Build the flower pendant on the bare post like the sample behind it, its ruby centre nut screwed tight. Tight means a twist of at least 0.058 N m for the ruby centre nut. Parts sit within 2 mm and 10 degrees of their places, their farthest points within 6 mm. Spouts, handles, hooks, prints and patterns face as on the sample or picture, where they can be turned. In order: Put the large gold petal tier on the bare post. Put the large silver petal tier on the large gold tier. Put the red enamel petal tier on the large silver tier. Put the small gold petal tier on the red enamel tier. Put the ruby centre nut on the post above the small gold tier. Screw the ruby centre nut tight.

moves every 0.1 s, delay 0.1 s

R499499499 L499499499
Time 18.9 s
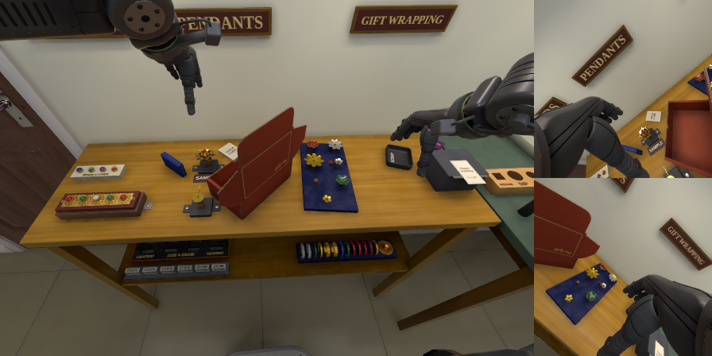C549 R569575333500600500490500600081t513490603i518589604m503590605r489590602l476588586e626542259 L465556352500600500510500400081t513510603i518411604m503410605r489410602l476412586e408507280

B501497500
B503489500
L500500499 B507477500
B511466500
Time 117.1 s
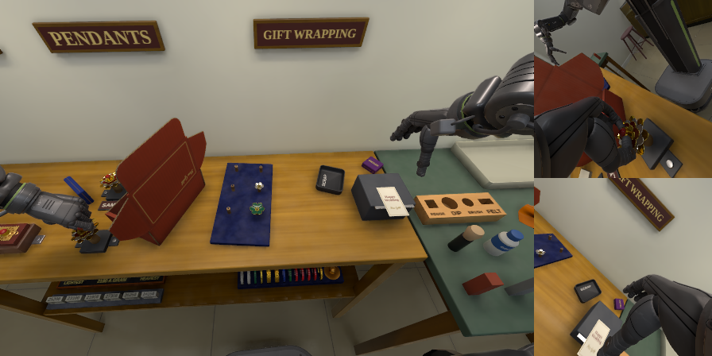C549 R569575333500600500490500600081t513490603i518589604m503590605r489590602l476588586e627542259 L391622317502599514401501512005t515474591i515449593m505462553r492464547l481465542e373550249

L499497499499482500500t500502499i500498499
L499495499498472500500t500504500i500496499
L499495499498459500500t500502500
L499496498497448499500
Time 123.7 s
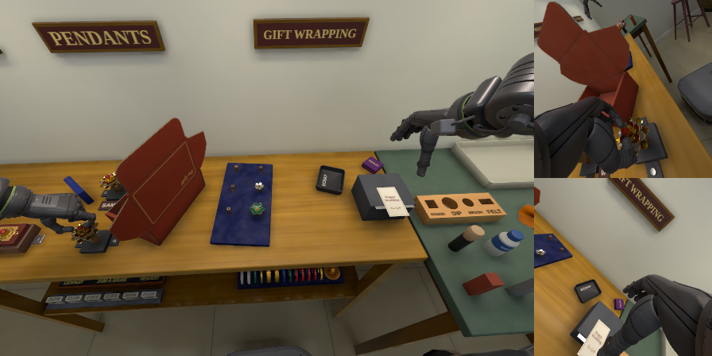C549 R569575333500600500490500600081t513490603i518589604m503590605r489590602l476588586e627542259 L389621317499600499412498453010t515476590i515445592m505462553r492464547l482465543e372552242

L501498499501440499500
L501498500502447500500m500500505r500500503l501501502
L502498500502452500500t499501500m500500504r500500503l500500504
L502498499502455500500m500500504
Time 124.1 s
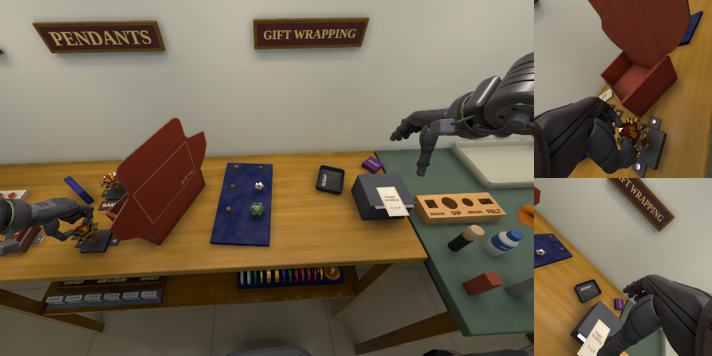C549 R569575333500600500490500600081t513490603i518589604m503590605r489590602l476588586e627542259 L389621316499600499459498409010t515476590i514444592m505463559r492465551l482468546e371553228

L502498499501454499500
L501499498501452500500t500500501r500500502
L500499499501445500500l501500501
L500499499501438501500m500500501
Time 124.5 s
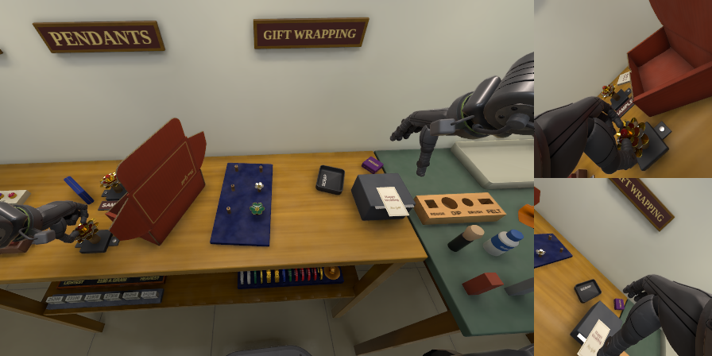C549 R569575333500600500490500600081t513490603i518589604m503590605r489590602l476588586e627542259 L390621316500600498509498400011t514477590i514444592m505463562r492465554l482467549e371553225

Re499500500 L500499500501431501500r500501501e501495542
L500499500502429501500l500500501
Re500501500 L499500500502439502500e506490555
Re500501500 L499502500501454502500e507485549
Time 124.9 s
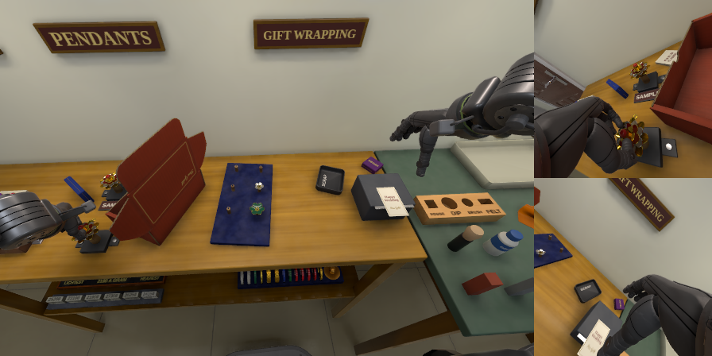C549 R569575333500600500490500600081t513490603i518589604m503590605r489590602l476588586e627542259 L390622316502600500573499432011t514477591i514444592m506463562r492466555l482467550e371553235

L499501499500472502500
L498500499499486501500
hold
hold
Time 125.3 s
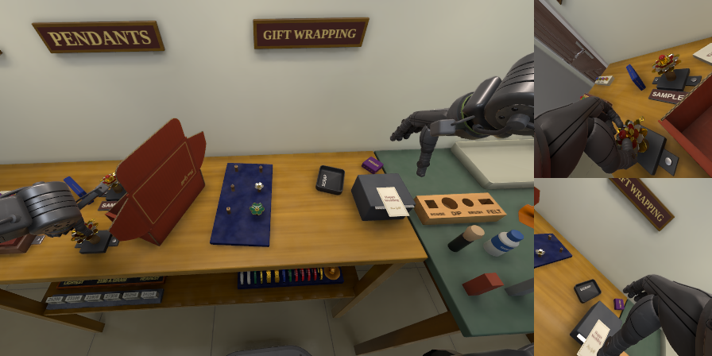C549 R569575333500600500490500600081t513490603i518589604m503590605r489590602l476588586e627542259 L390622316500600501591500459011t514477591i514444592m506463562r492466555l482467550e373549247

hold
hold
L500499499500501500500t500495500i501505500
L500499499500502500500
L500499499500504500500i501505500
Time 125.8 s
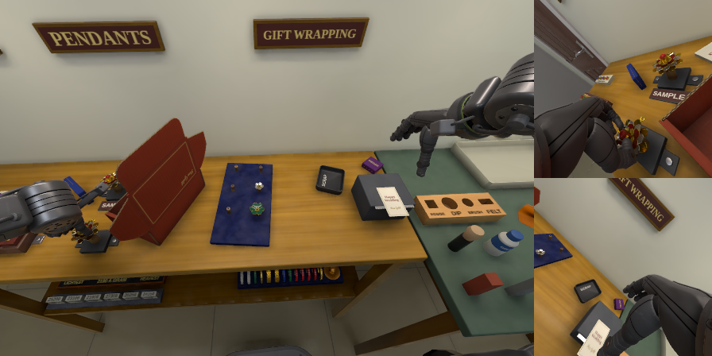C549 R569575333500600500490500600081t513490603i518589604m503590605r489590602l476588586e627542259 L390622316500600500591500459008t514475591i515446592m506463562r492466555l482467550e373549247

L500499499500506500500t500502499i500505500
L500500499500509500500i500505500
L500500499500513500500t500502499i500501500
L500500499500523500500t501496498i501503498m500500499r500500499l500500499
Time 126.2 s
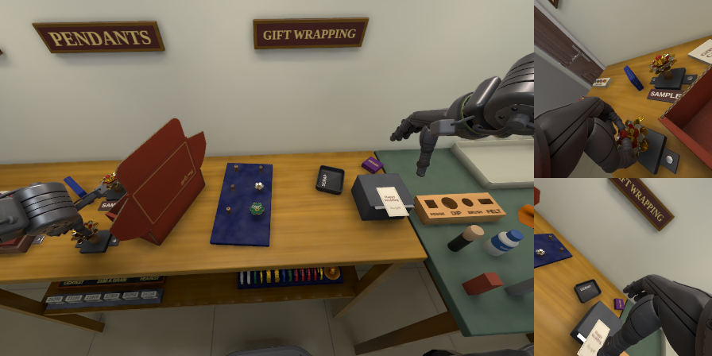C549 R569575333500600500490500600081t513490603i518589604m503590605r489590602l476588586e627542259 L390622316500600500588500452007t514476591i515451592m506463562r492466555l482467550e372549246

L501500499501534500500t501492497i502506496m500500497r500500498l500500498
L500499498501548500500t501489496i502509495r500500497l501500498
L500499498501558500500m500500497l501500498
L500499499500561500500i501510495m500500497r500500498l501499498
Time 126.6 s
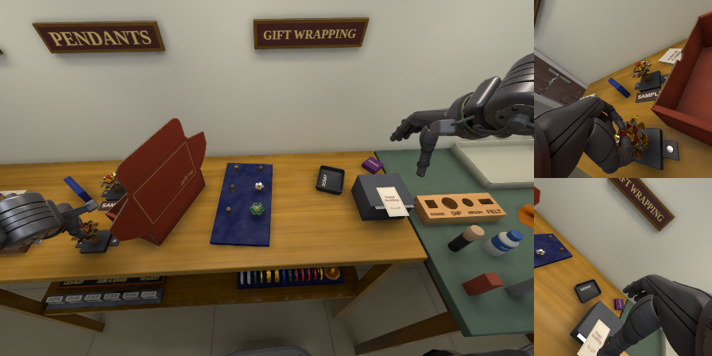C549 R569575333500600500490500600081t513490603i518589604m503590605r489590602l476588586e627543259 L390622316500600500569500428004t515474590i516451591m506463560r492466554l482467549e371551237

L500500499501559500500r500500498
L499500500501554500500m500500497r500500498l500500498
L499500500501549499500i501510495r500500498l500500498
L499500500501546499500
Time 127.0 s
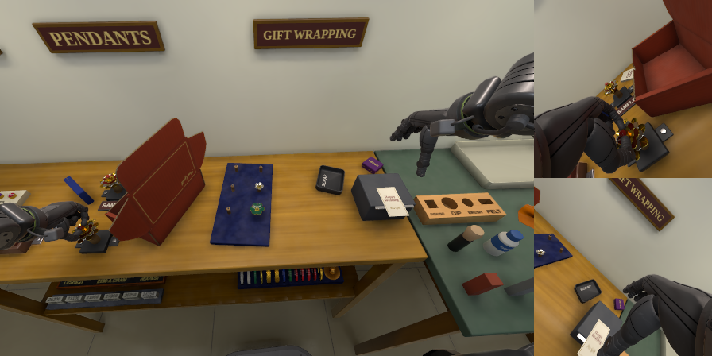C549 R569575333500600500490500600081t513490603i518589604m503590605r489590602l476588586e627542259 L390622316500600499504499400004t515473590i516451591m506463557r492466551l483467546e371554225

L499500500501544499500m500500498r500500498l500500498
L499500500501544500500
L499500500501546500500
L499500499501552499500m500499498r500499499l500499499
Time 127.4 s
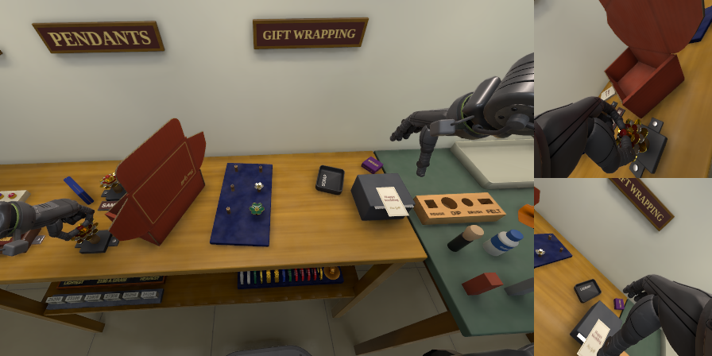C549 R569575333500600500490500600081t513490603i518589604m503590605r489590602l476588586e626542259 L390622317499600499456499410004t515473590i517451591m506463554r492466549l482467544e371553227

L499500499500558499500
L499500500500565498500
L500500500500569498500
L500500500500564498500r499499499l500499499e512497558
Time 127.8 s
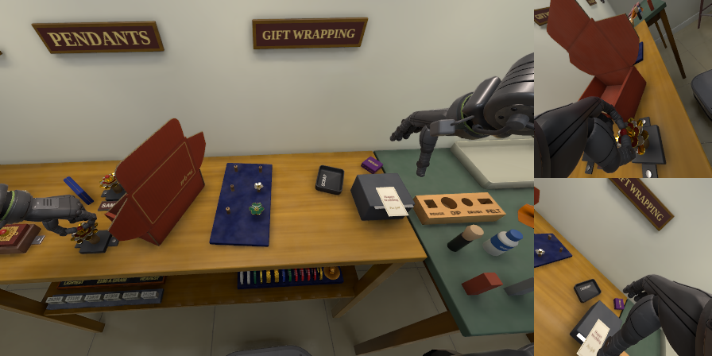C549 R568575333500600500490500600081t513490603i518589604m503590605r489590602l476588586e626542259 L390622317499600499411498455004t515472590i516450592m506462553r492466548l482466543e371552238

L501500500500554498500
L501500500500536499500
hold
hold
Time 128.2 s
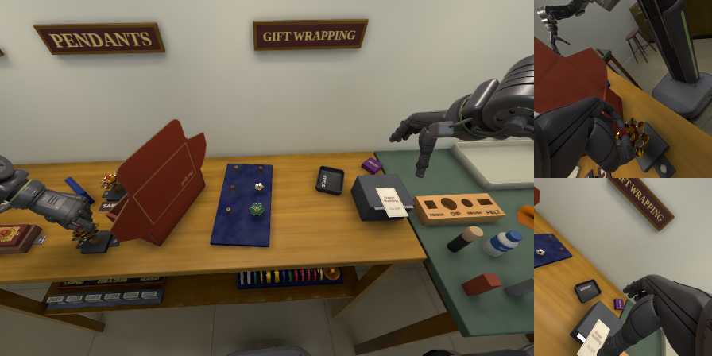C549 R569576333500600500490500600081t513490603i518589604m503590605r489590602l476588586e626543259 L390623317500600501400500509004t515472590i516450592m506462553r491465547l482465543e374552253

Lt501493497i501512494r500499499
hold
hold
L499500500499499500500t500496498i500506497
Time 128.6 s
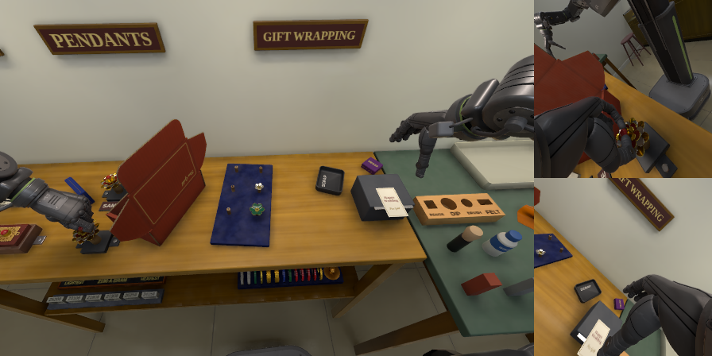C549 R569576333500600500490500600081t513490603i518589604m503590605r489590602l476588586e626543259 L390623317500600501401500513004t515473590i517450592m506462553r491464547l482465542e375552255

L499500500499498500500t499500500i499500500r500501500
L499500500499494500500t500501500i500499500
L499499500500489500500t500502500i500498500
L499497499500478500500t500503500i500498500
L498495499500466500500t500503500i500498500
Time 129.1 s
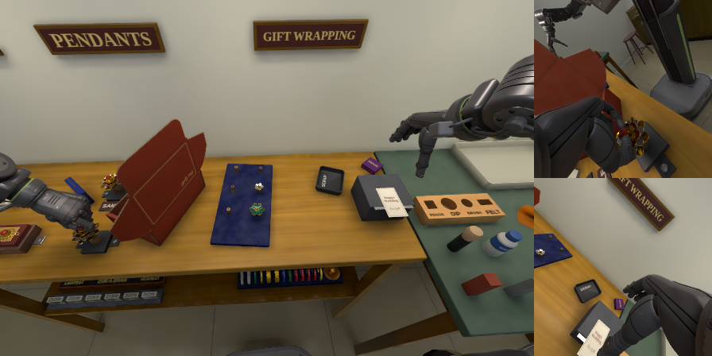C549 R569576333500600500490500600081t513490603i518589604m503590605r489590602l476588586e627543259 L390623317500600500400500508006t515474590i517448593m506462553r492465547l482465542e375552254

L498496498500450500500i500497499
L498497498500438500500
L499498498501433499500
L501498498501434499500i499499500m500501503r500500501l500500502
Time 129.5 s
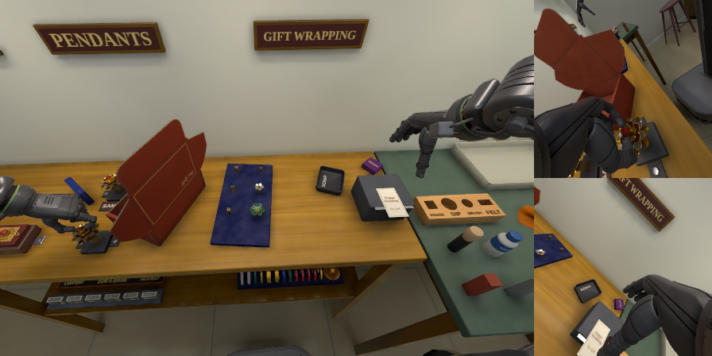C549 R569576333500600500490500600081t513490603i518589604m503590605r489590602l476588586e627543259 L389622317499600499408499462010t515476590i517445592m506462553r492465547l482465542e372552242

L502498499501440499500t499500500m500501506r500501505l500501503e498506461
L502498499501447499500i498500500m500502506r500501504l501502505
L502498500502453499500t499500501m500500506l500501503
L502498499502455499500r500500504l501502503
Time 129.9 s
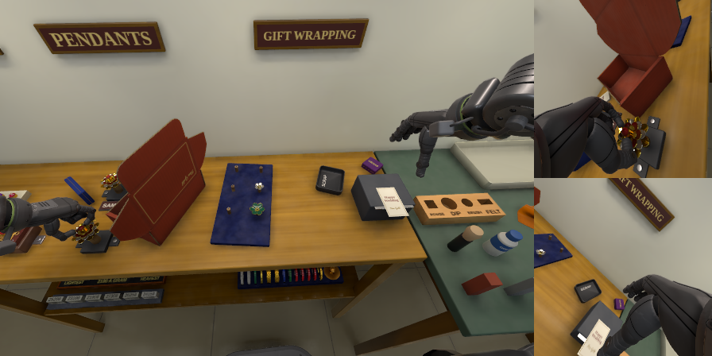C549 R569575333500600500490500600081t513490603i518589604m503590605r489590602l476588586e627542259 L389622317499600498453498412010t515476590i515444592m506464558r492466550l482466545e371553228

L501498499501455500500m500499503r500500504l500501502
L501499498501452500500l501501502
L500499498501446500500
L500499499501438501500r500500501l500500501
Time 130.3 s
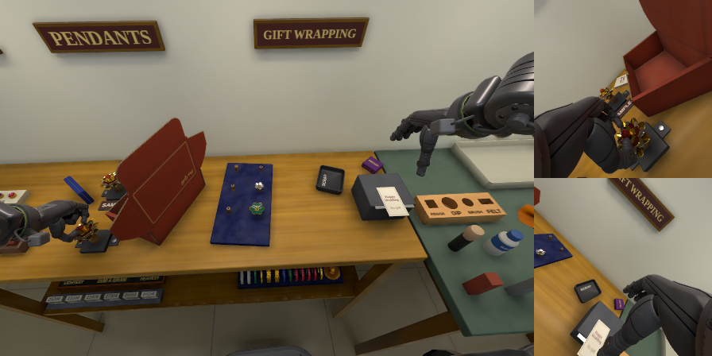C549 R569575333500600500490500600081t513490603i518589604m503590605r489590602l476588586e627542259 L390621316500600498501498400010t514477591i514444592m506463562r492466554l482468549e371553225

Re499500500 L500499500501431501500e501495542
L500499501501429501500
Re500500499 L499500501501439502500e506490555
Re500501500 L499501500501453502500e507486549
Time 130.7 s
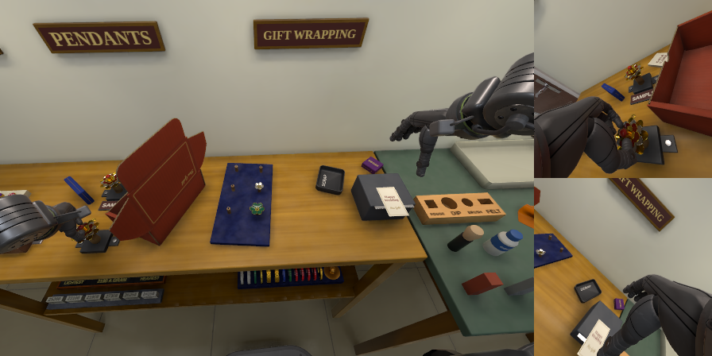C549 R569575333500600500490500600081t513490603i518589604m503590605r489590602l476588586e627543259 L390622316502600499566498425010t514477591i514444592m506463562r492466555l482468549e371553235

L499501499500472502500
hold
hold
hold
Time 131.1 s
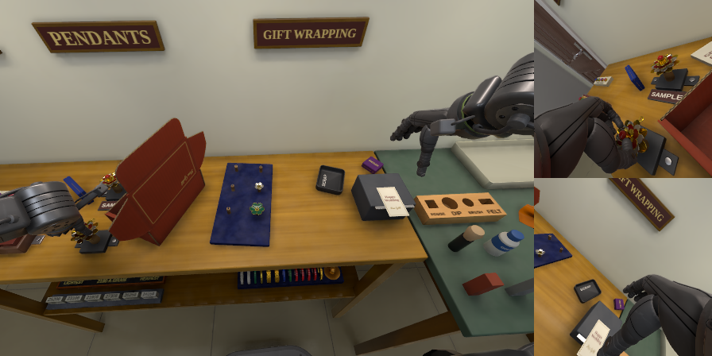C549 R569575333500600500490500600081t513490603i518589604m503590605r489590602l476588586e627543259 L390622316501600501590500456010t514477591i514444592m506463562r492466555l482468550e373549246

L499500499500499500500
hold
hold
hold
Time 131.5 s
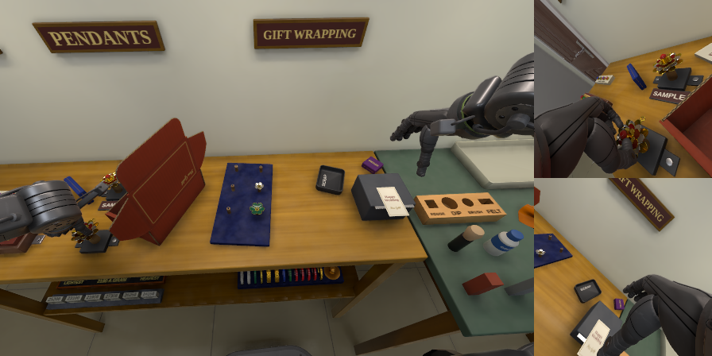C549 R569575333500600500490500600081t513490603i518589604m503590605r489590602l476588586e627543259 L390622316500600500591500459010t514477591i514444592m506463562r492466555l482468550e373549247

L500499499500501500500i501505500
L500499499500502500500
L500499499500504500500i501505500
L500499499500506500500i500505500
L500500499500509500500i500505500
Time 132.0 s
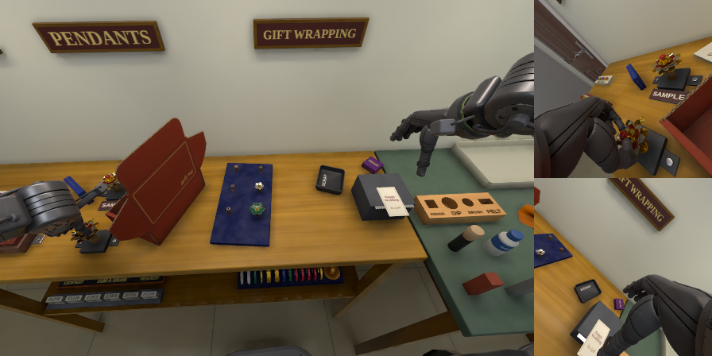C549 R569575333500600500490500600081t513490603i518589604m503590605r489590602l476588586e627543259 L390622316500600500591500457008t514477591i515449592m506463562r492466555l482468550e373549247

L501500499500513500500i500505500
L501500499500523500500t500498499i500502499
L501500499500534500500t501493498i501505497m500500499r500500499l500499499
L500500498500548500500t501490496i502508494m500500497r500500497l501500498
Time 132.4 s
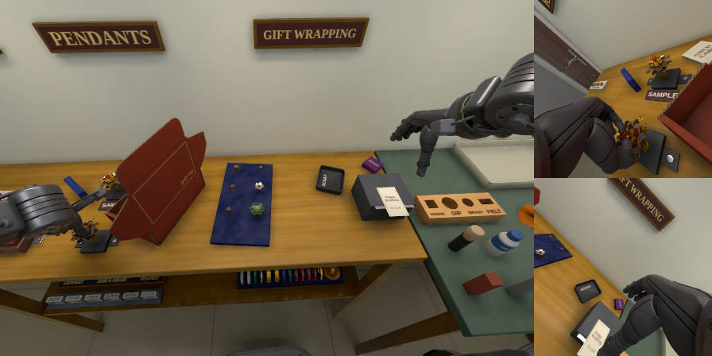C549 R569575333500600500490500600081t513490603i518589604m503590605r489590602l476588586e627543259 L390622316500600500584500446006t514476591i515452593m506463562r492466555l482468550e372550243

L500499498500558500500t501490496i502509494
L500499499501561500500t501490496i502511494m500500497l501499498
L500499499501559500500m500500497r500500498l501500498
L499499499502554499500r500500498
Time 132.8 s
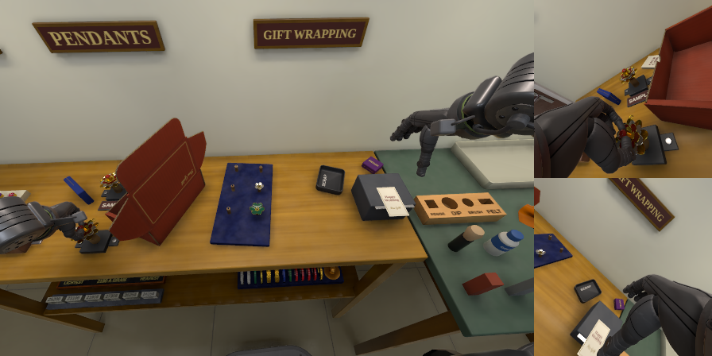C549 R569575333500600500490500600081t513490603i518589604m503590605r489590602l476588586e627543259 L390622316500600498541498409004t515474590i515451592m506463559r492466553l483467547e371553230

L499499499502550499500m500500497r500500498l500500498
L499499500502546499500
L499499500501544500500m500500498r500500498l500500498
L499499500501544500500m500500498r500500498l500499498
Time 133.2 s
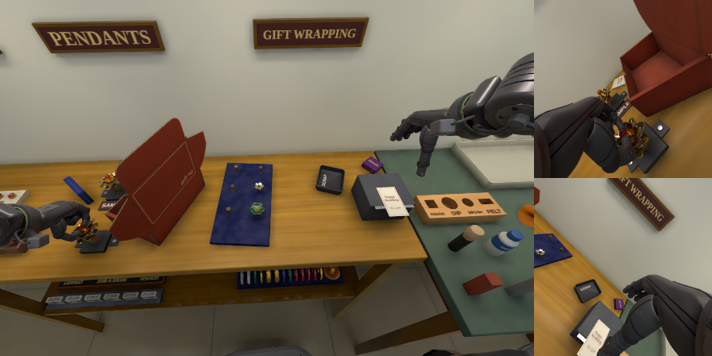C549 R569575333500600500490500600081t513490603i518589604m503590605r489590602l476588586e627543259 L390622316500600499485499401004t515473590i515451592m506463556r492466551l482467545e371554225

L499499499501547500500
L499499499501553499500
L499499499501559499500t499492496m500499498r500499499l500499499
L499499500501565498500
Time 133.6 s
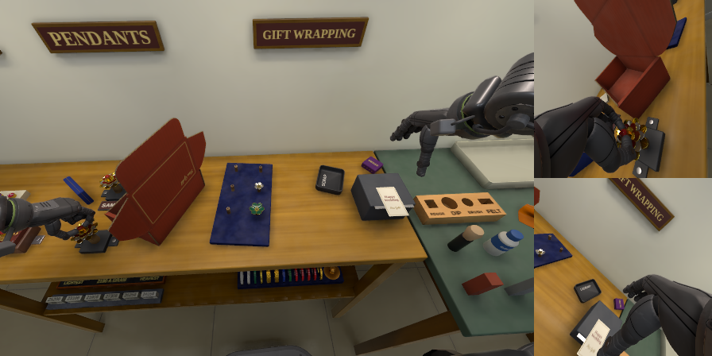C549 R569575333500600500490500600081t513490603i518589604m503590605r489590602l476588586e626543259 L390622317499600499438499421004t516473590i515450592m506463554r492466549l482466543e370552231

L500499500501568498500
L500499500500564498500e511496558
L501499500500554499500t499493497i502513492r499499499
L501499500500536499500
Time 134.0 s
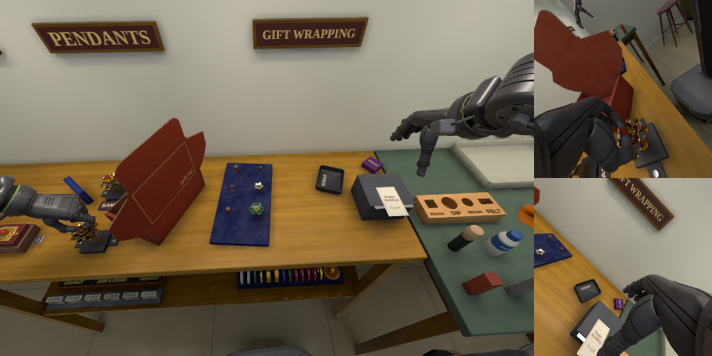C549 R569575333500600500490500600081t513490603i518589604m503590605r489590602l476588586e626543259 L390622317499600500402500481004t515473590i515450593m506462552r492465548l482465543e372551247

hold
hold
hold
Lt504493497i495511492r500499500
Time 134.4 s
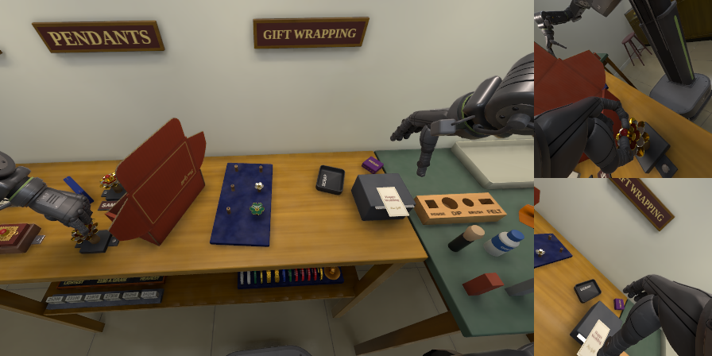C549 R569575333500600500490500600081t513490603i518589604m503590605r489590602l476588586e626543259 L391622317500600500401500512003t512472590i523453592m506462552r491465547l482465543e375551254

hold
Lt502496498i496506496
L499500500500499500500t498499500i503502499r500501500
L499500500500496500500t497500500i505501500r500501500
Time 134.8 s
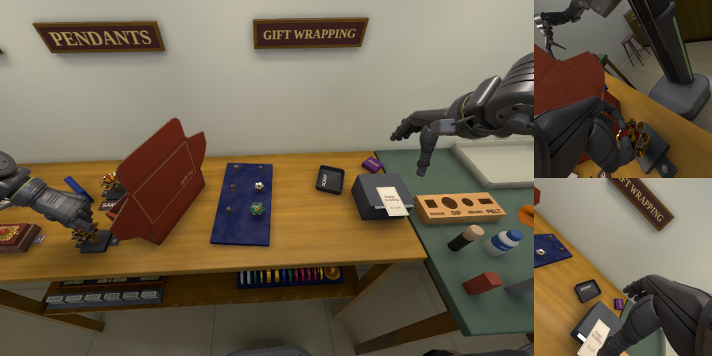C549 R569575333500600500490500600081t513490603i518589604m503590605r489590602l476588586e626543259 L391622317500600500401500512004t515473590i517451592m506462552r491464547l482465543e375551255

L498500500500493500500t497501500i504500500
L499498500500484500500t499502500i502499500
L498496499500473500500t500503500i502497499m500500501
L498495498500458500500t501504500i498493499m500501504r500501503l501502502
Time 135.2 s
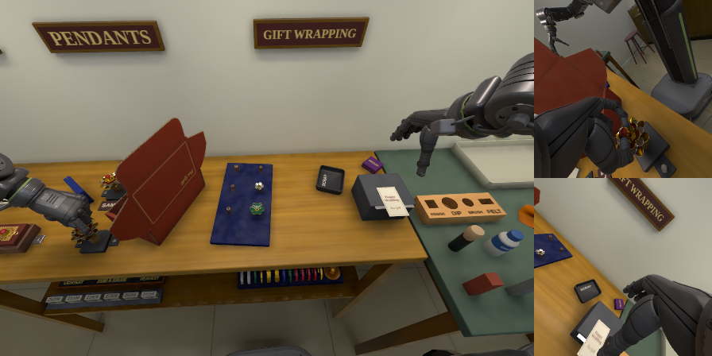C549 R569575333500600500490500600081t513490603i518589604m503590605r489590602l476588586e627543259 L390622317500600500400500505006t512474590i523450593m506462552r491465547l482465543e374551253

L498496498500444500500t502502500i493493498m500502506l500501504
L498498498500435500500i493496499m500502506r500501506
L500499498500433500500i494499500m500500506l500501502
L501498499501437499500l500501504
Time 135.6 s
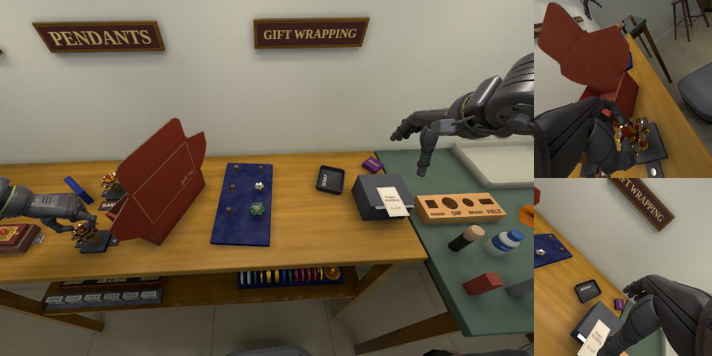C549 R569575333500600500490500600081t513490603i518589604m503590605r489590602l476588586e627543259 L390621317499600499412499453011t513477590i518443591m506464558r492466551l482466546e372552239

L502498499502443499500i498501500r500500502
L502498500502450499500i499501500m499500502r500500502
L501498499502454499500
L501499499501455500500
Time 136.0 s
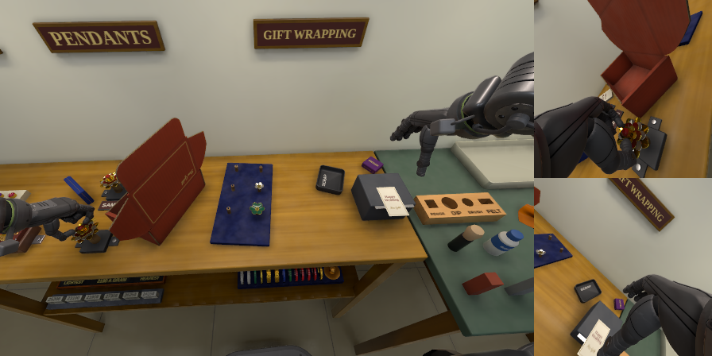C549 R569575333500600500490500600081t513490603i518589604m503590605r489590602l476588586e627543259 L389621317499600499459499409011t514477590i515444591m506463562r492466554l482468549e371553227

L500499498501453500500
L501498499501449500500
L500498499501442500500
L500498500501436501500
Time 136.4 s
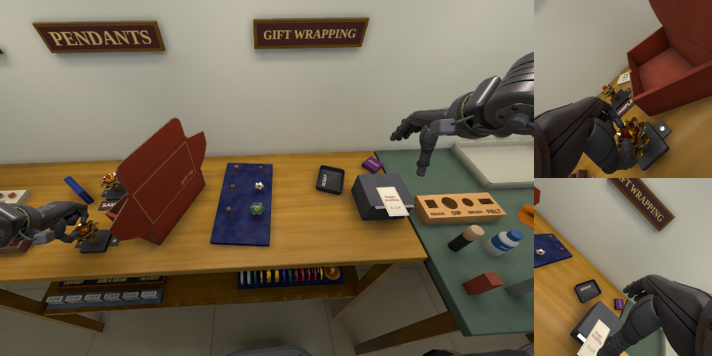C549 R569575333500600500490500600081t513490603i518589604m503590605r489590602l476588586e627543259 L390621316500600498509498400011t514477590i515444592m505464563r492466555l482467550e371553225

Re499500500 L500499500501430501500e502493550
L500500500501433502500
Re500501500 L499501500501445502500e507487554
L498501499500462502500e508486541
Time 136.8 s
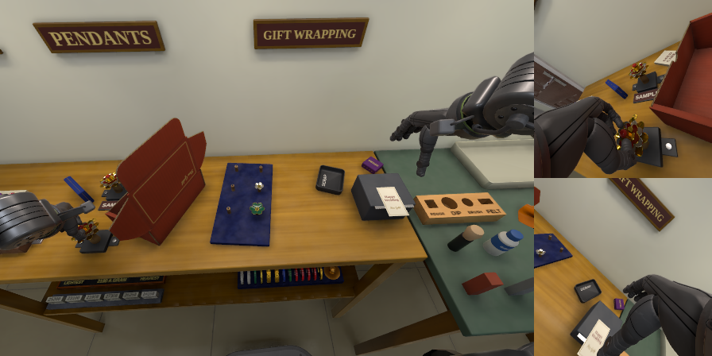C549 R569575333500600500490500600081t513490603i518589604m503590605r489590602l476588586e627543259 L390622316502600499572498431011t514477590i515444592m505464563r492466555l482467550e371552237

L498501499500479501500
hold
hold
hold
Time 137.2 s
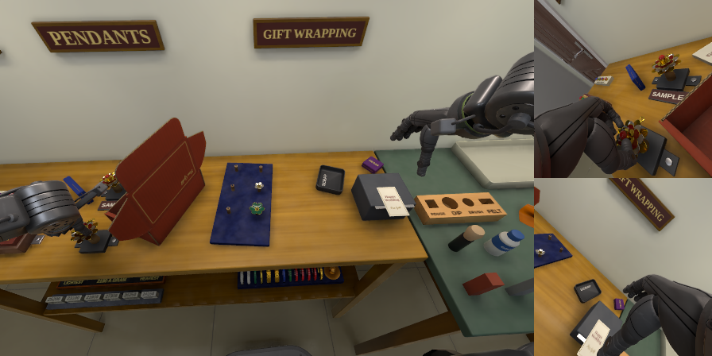C549 R569575333500600500490500600081t513490603i518589604m503590605r489590602l476588586e627543259 L390622316501600501591500458011t514477590i515444592m505464563r492466555l482467550e373548246

hold
Lt501498500i500503500l501500500
L500499499500502501500t501495500i500505500
L500499499500504500500
L500499499500506500500t500501500i500505500
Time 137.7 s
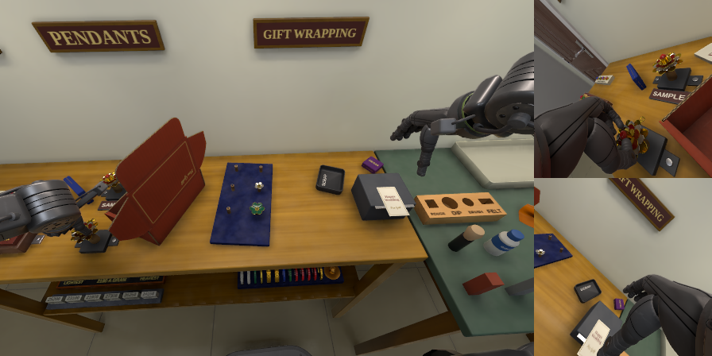C549 R569575333500600500490500600081t513490603i518589604m503590605r489590602l476588586e627543259 L390622316500600500591500458009t514476590i515446592m505464563r492466555l482467550e373548247

L500500499500509500500i501505500
L500500499500513500500i501505500
L501500499500523500500i501505500
L501500499500534500500t500497499i500503498m500500499
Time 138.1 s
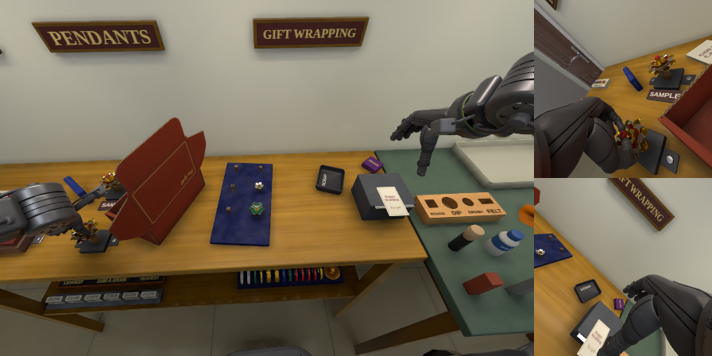C549 R569575333500600500490500600081t513490603i518589604m503590605r489590602l476588586e627543259 L390622316500600500587500450007t514477590i515451592m505464562r492466555l482467550e372549245

L501500498500547500500t501494498i501505496m501500497r500500498l500500498
L500500498500558500500t501491497i501508495
L500499499501561500500t501492497i502509495m500500497r500500497l501500498
L500499499501560499500t500492497i502510494m500500497l501499498
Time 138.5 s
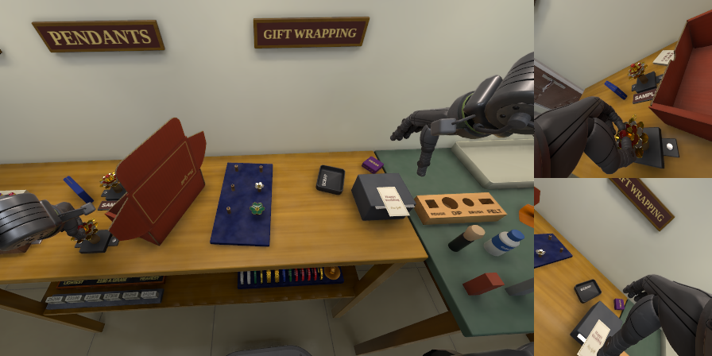C549 R569575333500600500490500600081t513490603i518589604m503590605r489590602l476588586e627543259 L390622316500600499557499418004t515474590i515451592m505464560r492466554l482467548e371552233

L500499499502554499500r500500498
L499499500502550499500t500493497i501510494m500500497r500500498l500500498
L499499500502546500500r500500498l500500498
L499499500502544500500m500500497r500500498
